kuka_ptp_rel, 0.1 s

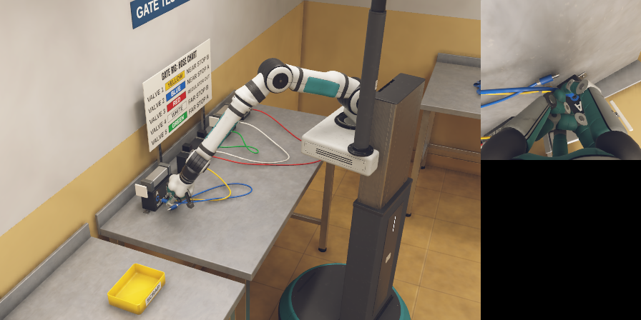R joints -56 62 78 123 -28 -84, 539 537 906, 53 8 -85, 84 13 53, 24, tips 0 25 106, 11 -1 145, -16 -19 78, 5 -10 125, -5 2 142. Torso joints 812. Base. Camera -714 1765 2131, 51 -69 -52, -80 -60 0

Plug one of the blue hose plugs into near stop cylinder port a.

PTP_REL {A1 0.11, A2 0.33, A3 -0.72, A4 0.75, A5 -0.39, A6 -0.88}
GRIP(31.4)
